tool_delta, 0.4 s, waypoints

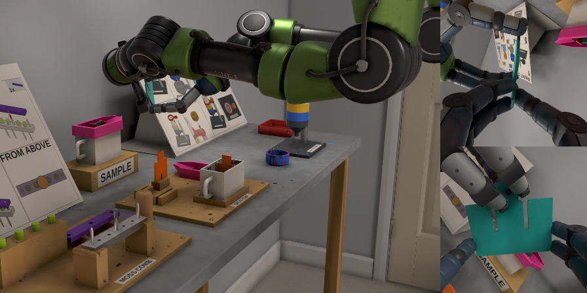R -129 220 1241, -97 26 1, -17 -66 73, 80, tips 0 -50 145, 12 47 147, -12 47 147. L -147 183 1200, 8 25 97, -97 25 1, 0, tips 0 7 144, 12 -7 146, -12 -7 146. Camera 435, 0 26 96, 100 -1 0

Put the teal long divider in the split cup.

R500500500500500500503t500498500i500502500m500502500 L500500499500500500501t500473483i500523487m500523487
